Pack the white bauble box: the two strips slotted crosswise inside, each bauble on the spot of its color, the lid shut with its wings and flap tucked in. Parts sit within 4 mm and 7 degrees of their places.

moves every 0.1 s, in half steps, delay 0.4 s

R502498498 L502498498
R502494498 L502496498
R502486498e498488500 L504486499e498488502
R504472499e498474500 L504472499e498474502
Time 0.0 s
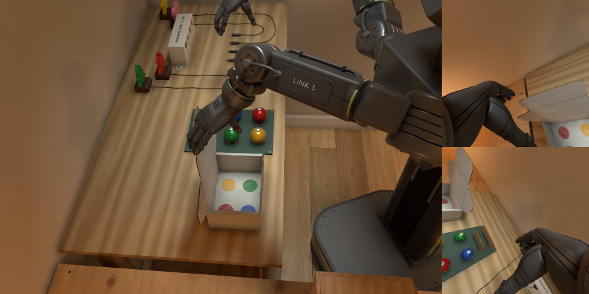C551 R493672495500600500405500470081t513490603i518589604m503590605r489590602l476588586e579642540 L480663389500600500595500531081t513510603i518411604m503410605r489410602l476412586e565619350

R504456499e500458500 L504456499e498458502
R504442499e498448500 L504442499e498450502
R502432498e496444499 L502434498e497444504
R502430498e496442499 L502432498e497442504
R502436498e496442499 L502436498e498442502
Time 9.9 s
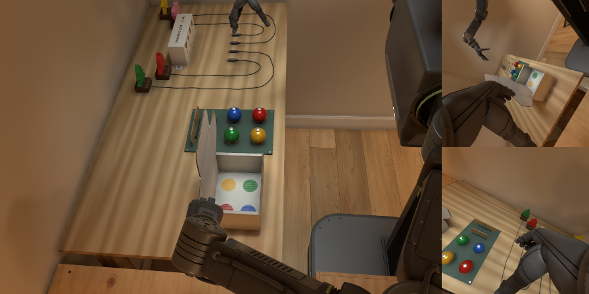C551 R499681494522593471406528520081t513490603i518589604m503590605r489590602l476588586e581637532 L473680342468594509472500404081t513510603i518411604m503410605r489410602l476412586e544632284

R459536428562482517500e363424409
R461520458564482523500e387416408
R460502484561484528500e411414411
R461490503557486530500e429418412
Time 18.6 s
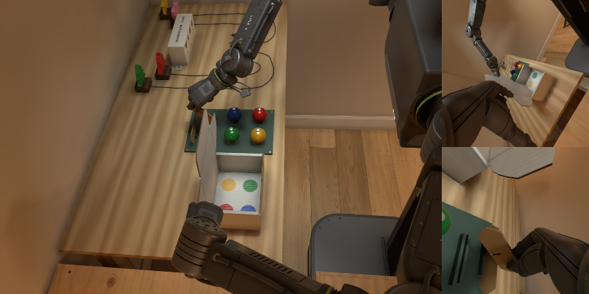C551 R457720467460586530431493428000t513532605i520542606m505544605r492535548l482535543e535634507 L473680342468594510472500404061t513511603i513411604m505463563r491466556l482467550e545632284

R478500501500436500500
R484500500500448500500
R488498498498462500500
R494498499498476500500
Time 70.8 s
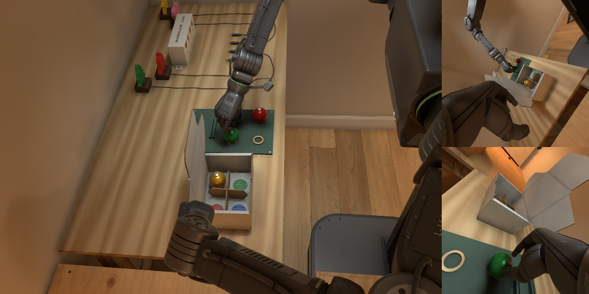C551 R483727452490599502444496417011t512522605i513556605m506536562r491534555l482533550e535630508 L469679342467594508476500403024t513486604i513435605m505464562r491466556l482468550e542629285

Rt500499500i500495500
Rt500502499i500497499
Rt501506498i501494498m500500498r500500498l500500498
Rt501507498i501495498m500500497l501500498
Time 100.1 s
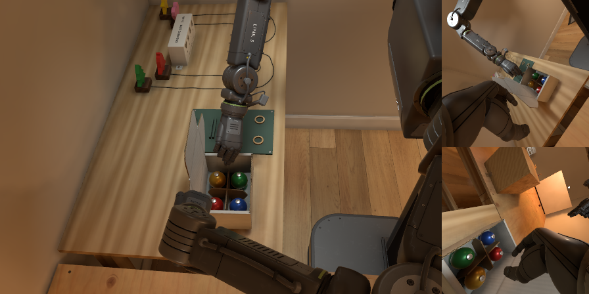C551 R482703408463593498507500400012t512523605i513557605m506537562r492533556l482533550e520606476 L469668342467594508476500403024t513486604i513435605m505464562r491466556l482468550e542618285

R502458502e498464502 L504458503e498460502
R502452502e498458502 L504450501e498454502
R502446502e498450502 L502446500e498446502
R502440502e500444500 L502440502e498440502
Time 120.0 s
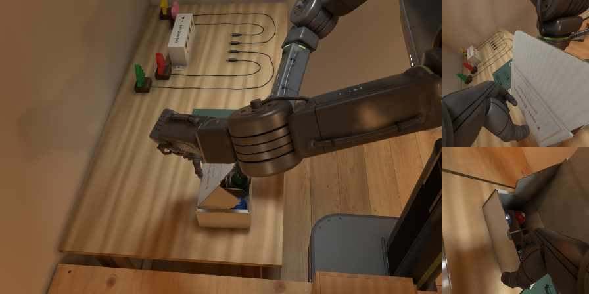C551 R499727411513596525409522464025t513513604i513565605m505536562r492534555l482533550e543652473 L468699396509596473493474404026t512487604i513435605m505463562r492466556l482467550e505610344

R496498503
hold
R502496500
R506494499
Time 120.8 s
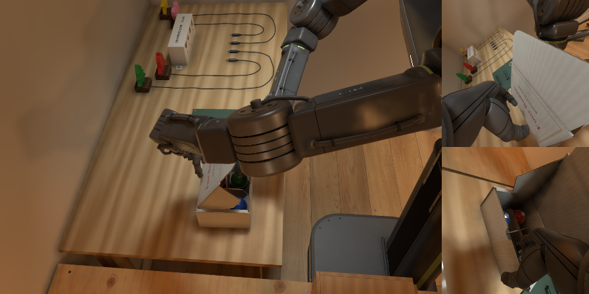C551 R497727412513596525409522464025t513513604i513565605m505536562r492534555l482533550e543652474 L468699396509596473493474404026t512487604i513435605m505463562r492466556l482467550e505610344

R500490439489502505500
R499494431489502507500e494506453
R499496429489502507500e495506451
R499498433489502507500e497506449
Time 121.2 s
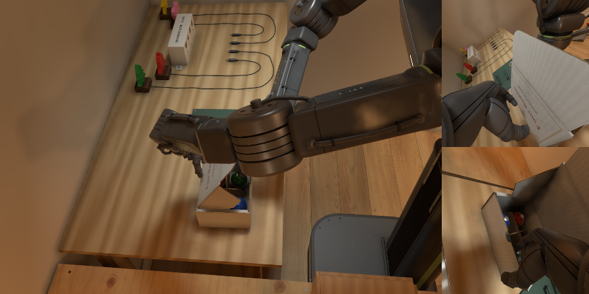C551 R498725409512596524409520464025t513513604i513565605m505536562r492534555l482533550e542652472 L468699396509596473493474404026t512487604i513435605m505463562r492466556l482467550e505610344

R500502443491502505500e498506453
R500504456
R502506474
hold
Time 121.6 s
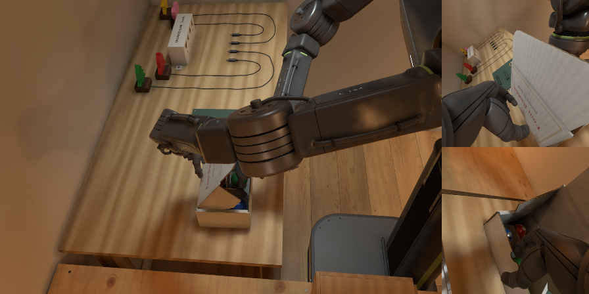C551 R498724398509598518408515465025t513513604i513565605m505536562r492534555l482533550e542654465 L468699396509596473493474404026t512487604i513435605m505463562r492466556l482467550e505611344

R503500496
hold
hold
R502506502
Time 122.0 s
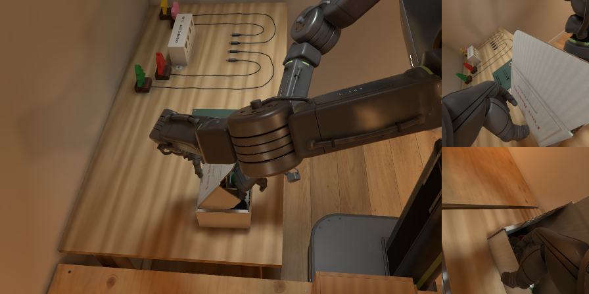C551 R497725391508598515407513465025t513513604i513565605m505536562r492534555l482533550e542654460 L468699396509596473493474404026t512487604i513435605m505463562r492466556l482467550e505611344

R502512502
R502518502
R502516500
R502512502
R500506502
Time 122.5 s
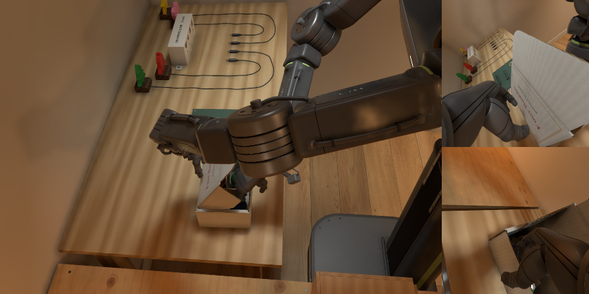C551 R497725391508599515407513465025t513513604i513565605m505536562r492534555l482533550e542654459 L468699396509596473493474404026t512487604i513435605m505463562r492466556l482467550e505611344

R497502504
R496500503
Rm500500501
R496500503
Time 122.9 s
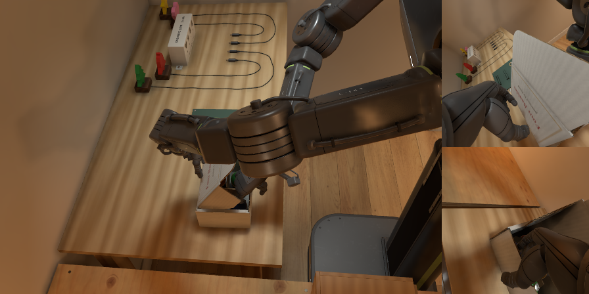C551 R497728391508599515407513465025t513513604i513565605m505536562r492534555l482533550e543655459 L468699396509596473493474404026t512487604i513435605m505463562r492466556l482467550e505611344

hold
R497498504
R502494502
R506488503
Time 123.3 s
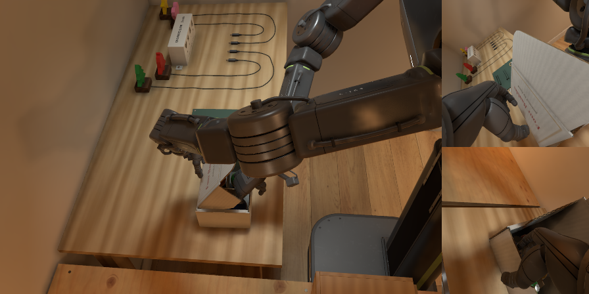C551 R496728391508599515407513465025t513513604i513565605m505536562r492534555l482533550e543655458 L468699396509596473493474404026t512487604i513435605m505463562r492466556l482467550e505611344

R509478505
R511468510
R512454518
R515444524500498502500
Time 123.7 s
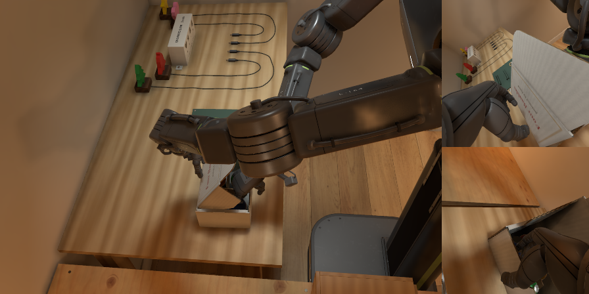C551 R496728391508599515407513465025t513513604i513565605m505536563r492534555l482533550e542655459 L468699396509596473493474404026t512487604i513435605m505463562r492466556l482467550e505611344

R524442531503492508500e492484555
R536446533508482517500
R548456535513472526500
R554464532516466530500
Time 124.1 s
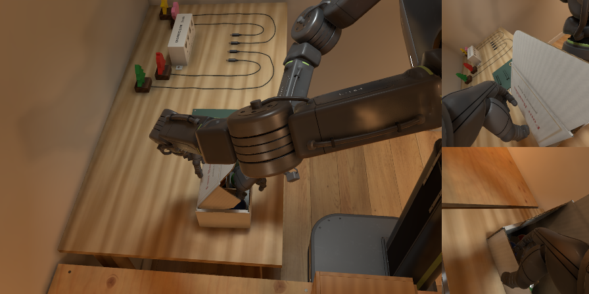C551 R497723393508599515407513465025t513513604i513565605m505536563r492534555l482533550e542654464 L468699396509596473493474404026t512487604i513435605m505463562r492466556l482467550e505611344

R551474527515468526500
R540480519511474522500
R525488511
R513494506505492507500
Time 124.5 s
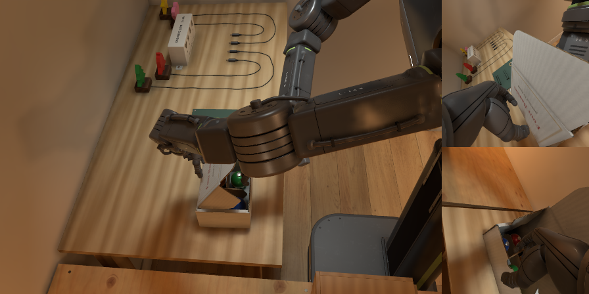C551 R502714398496598519410505456025t513513604i513565605m505536563r492534555l482533550e542652473 L468699396509596473493474404026t512487604i513435605m505463562r492466556l482467550e505611344

hold
hold
R502500500500500500500
hold
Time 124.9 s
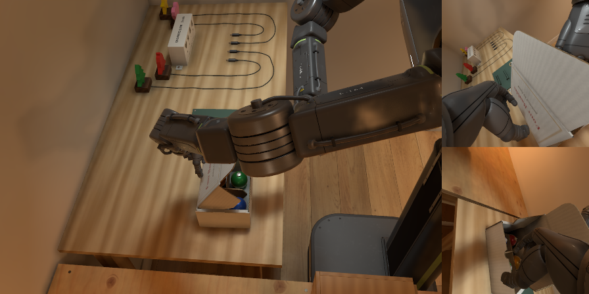C551 R507711401482595524417498444025t513513604i513565605m505536563r492534555l482533550e543652478 L468699396509596473493474404026t512487604i513435605m505463562r492466556l482467550e505611344

hold
R508496501504494503500t500505500i500495500 L504498501
R514492502509486507500 L506500501
R522486501515474512500i500495500 L510500499
R530482502522462517500 L512500500
R538478501526454520500t501511498i501488497m500500498r500500499l500500499e479476509 L514498500
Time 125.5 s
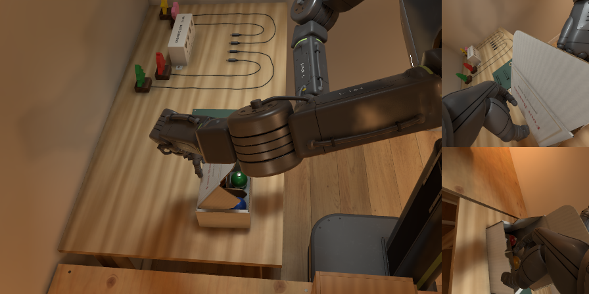C551 R508711402482595524417498444025t513513604i513565605m505536563r492534555l482533550e543652478 L468699396509596473493474404026t512487604i513435605m505463562r492466556l482467550e505611344

R544476502529448522500t500501500i500498500m500501500r500500501l501500500 L516500500
R544474502531446522500t501510498i501490498m500500499r500500499l500500499 L516500500
R546474504531446522500t499496501i499506501m500500501r500500501l500500501 L516500500
R540476503530452520500 L514500500
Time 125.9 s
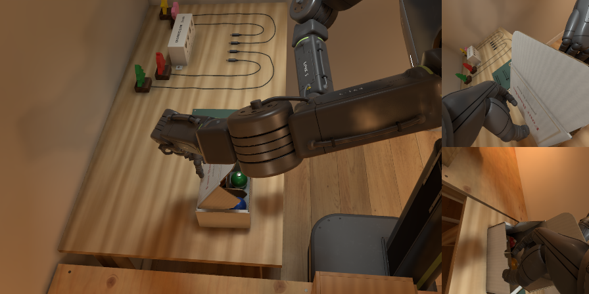C551 R510709402471591529427498432018t513518604i513560605m505536563r492534555l482533550e542650479 L469700396509596473493474404026t512487604i513435605m505463562r492466556l482467550e505610343

R536480503524460517500 L514500500
R526486502518470513500 L514504500
R516490502511482508500 L514508498
R510496501506490503500 L514514498
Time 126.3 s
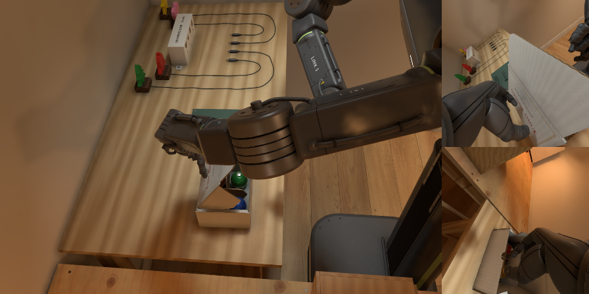C551 R517705402452581532449504414010t513523604i513555605m505536562r492534555l482533550e539646480 L471700396509596473493474404026t512487604i513435605m505463562r492466556l482467550e505609342

L518518498
L524524499
L531530498
R502498500 L535536497i500499500
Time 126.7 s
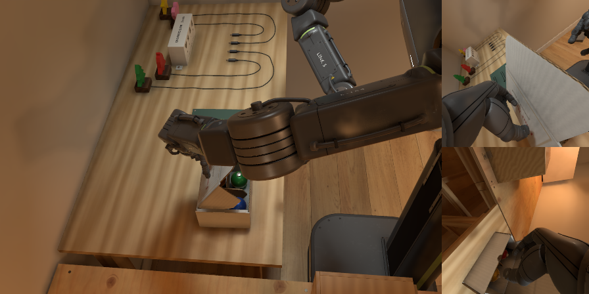C551 R520702403441575531464510407016t513519604i513560605m505536562r492534556l482533550e537644480 L472701396509596473493474404026t512487604i513435605m505463562r492466556l482467550e505610341

R500500500 L535542497
R492504501500500498500 L533546496e511538493
R482512502499500496500 L529548498e510542499
R469526504499500492500e490488501 L522542499
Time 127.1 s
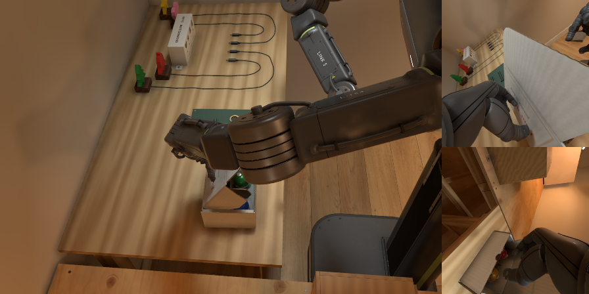C551 R520702403441574531465510407016t513519604i513560605m505536562r492534556l482533550e537644481 L476705396509596473493474404025t512487604i512435605m505463562r492466556l482467550e506611341

R461538505e490490497 L514534500i501498501
R465540503499500494500 L508518499
R475534503 L500502500
R488522500 L477490503500502502500
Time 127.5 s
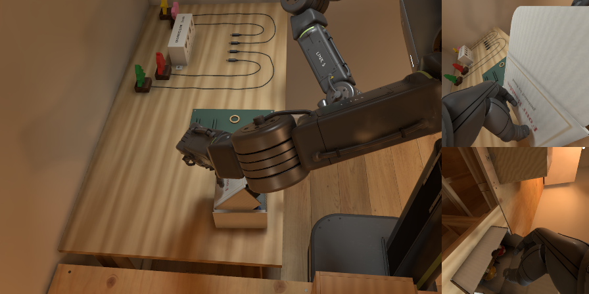C551 R519704403442575530465510407016t513519604i513560605m505536562r492534556l482533550e537643481 L480712395509596474493474404025t512487604i512435605m505463562r492466556l482467550e507617340

L451486503499500504500
L428494506499500506500
L416504507i499501499
L420512509501500504500
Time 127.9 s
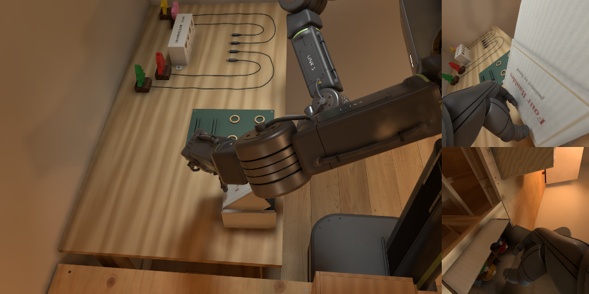C551 R513710403444577530465511407016t513519604i513560605m505536562r492534556l482533550e536643480 L481715395509596474493474404026t512487604i513434606m505463562r492466556l482467550e508618340

L432514507501500504500
L459510505
hold
L496500499
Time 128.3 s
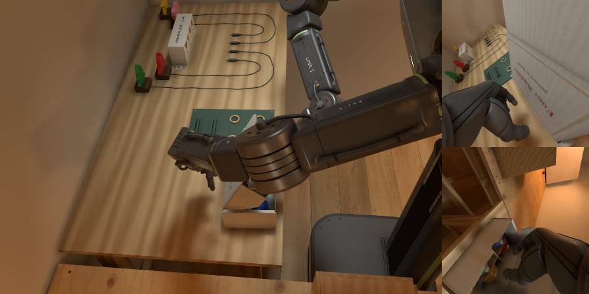C551 R513711403444577530465511407016t513519604i513560605m505536562r492534556l482533550e536643480 L468715397507596473493474404026t512487604i512434605m505463562r492466556l482467550e509624348

hold
hold
hold
R514508502500498498500 L504482499
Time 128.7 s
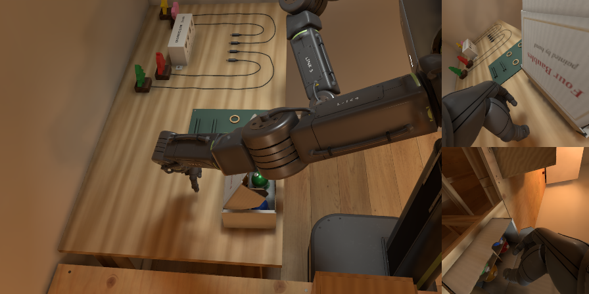C551 R513711403444577530465511407016t513519604i513560605m505536562r492534556l482533550e536643480 L462716397506596474493474404026t512487604i512435605m505463562r492466556l482467550e511629356

R528520502 L509464495500498498500
R540536501503496496500 L517442492498496498500e476444450
R544548500503496496500 L527428492499494496500e476428440
R532562500501496496500 L542426491499496496500e480422437
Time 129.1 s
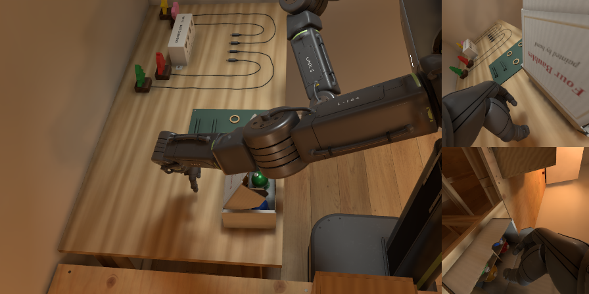C551 R513711403444578530465511407016t513519604i513560605m505536562r492534556l482533550e536643480 L462716397505596474493474404026t512487604i512435605m505463562r492466556l482467550e510628355

R518570500 L551430493e486428438
R504568503501498496500 L551440497501498496500e493440449
R496558501 L545454498501500496500e497452463
R490542501 L531470498e499472480
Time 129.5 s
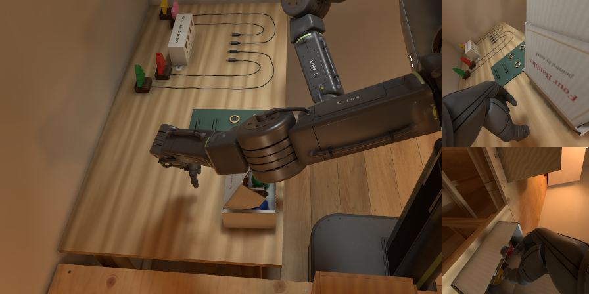C551 R518716403445578530467513406016t513519604i513560605m505536562r492534556l482533550e539647479 L464708396507596473495474404026t512487604i512435605m505463562r492466556l482467550e507618346

R488528500
R490516503
R492506501
R492502501
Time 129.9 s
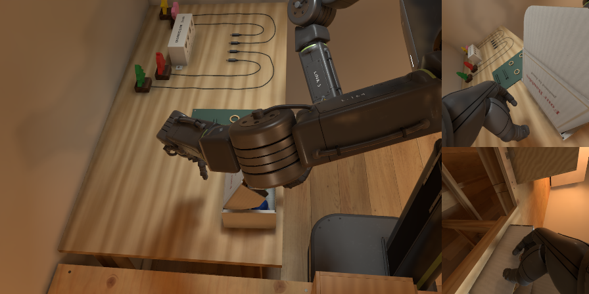C551 R519727403446579529468513406016t513519604i513560605m505536562r492534556l482533550e542650476 L472699395508596473495474404026t512487604i512435605m505463562r492466556l482467550e506609339

R492500501
R492498501
R490498501
R488498500
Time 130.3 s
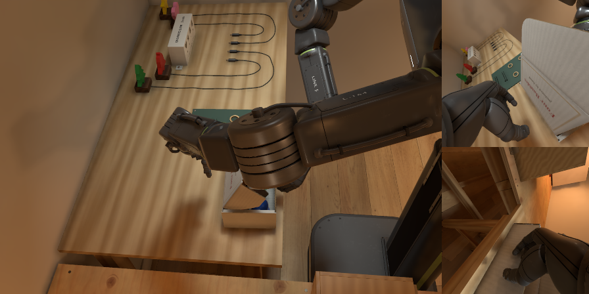C551 R517730404447579529469514406016t513519604i513560605m505536562r492534556l482533550e542651476 L473698395509596474495474404026t512487604i512435605m505463562r492466556l482467550e506608338

R486500502
R484500502
R484500502
R482498502
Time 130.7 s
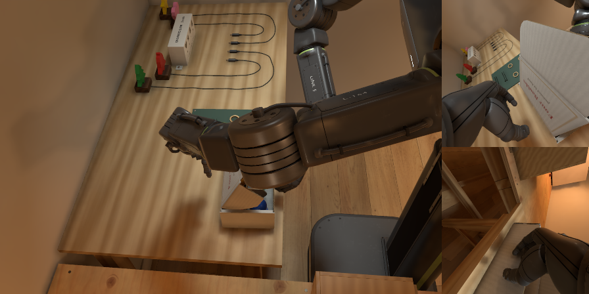C551 R515730404446579529469514406016t513519604i513560605m505536562r492534556l482533550e541650476 L473698395509596474495474404026t512487604i512435605m505463562r492466556l482467550e506608338

R480498501i499500501
R480498501
R480498501
R480498501
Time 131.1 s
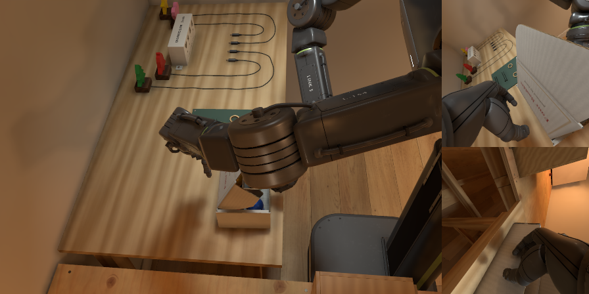C551 R512730404447579529469514406016t513519604i513560605m505536562r492534556l482533550e541650475 L473698395509596474495474404026t512487604i512435605m505463562r492466556l482467550e506608338

R482498502
R482500502e489492494
R484500502i500500499
R486500502
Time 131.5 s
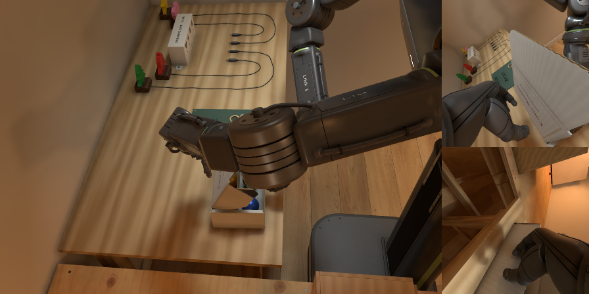C551 R509730404446579529469514406016t513519604i512560606m505536562r492534556l482533550e540649475 L473698395509596474495474404026t512487604i512435605m505463562r492466556l482467550e506608338

R488498500
R490498501i500501500
R492498501
R492500501
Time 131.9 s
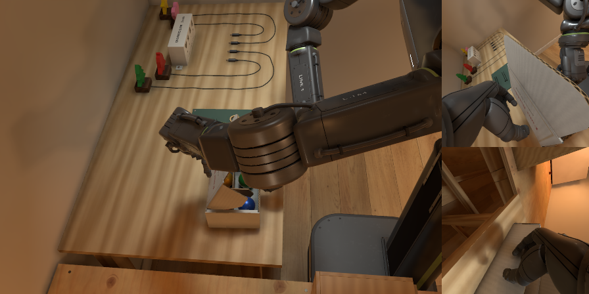C551 R506730404447579529469514406016t513519604i512559605m505536562r492534556l482533550e538648474 L473698395509596474495474404026t512487604i512435605m505463562r492466556l482467550e506608338

R494500501i500501500
hold
R500498502
R506492501498502500500
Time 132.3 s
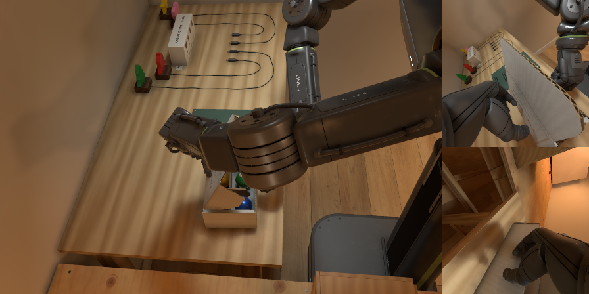C551 R504730404446579529469513406016t513519604i513559605m505536562r492534556l482533550e538647474 L473698395509596474495474404026t512487604i512435605m505463562r492466556l482467550e506608338

R514482500496506499500
R520464499488514498500
R522448499482524496500
R518438498479534493500e507496525
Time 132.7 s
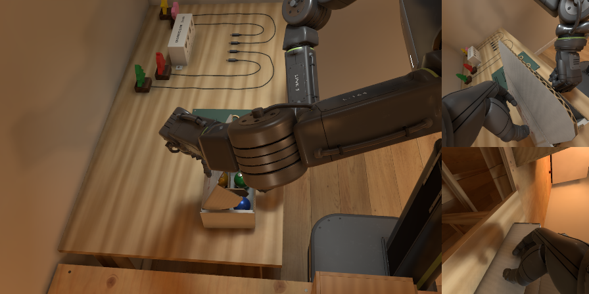C551 R503730404447579529468513406017t513519604i513560605m505536562r492534556l482533550e538647474 L473698395509596474495474404026t512487604i512435605m505463562r492466556l482467550e506608338

R512440498477544489500e506496519
R504452499478550483500
R498466500481554477500
R494476499483556476500
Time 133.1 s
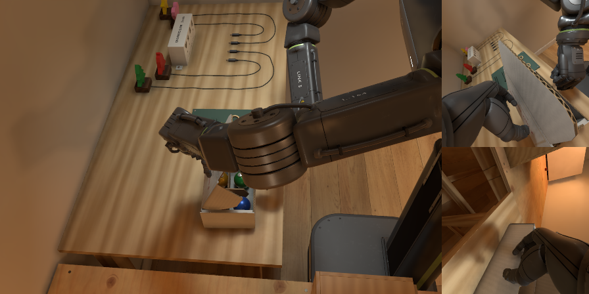C551 R506724404450582528461508408017t513519604i513560605m505536562r492534556l482533550e539647478 L473698395509596474495474404026t512487604i512435605m505463562r492466556l482467550e506608338

R494480499483556474500
R494482499483554476500
R494482501485550476500e501506490
R494486501487542480500e499504490
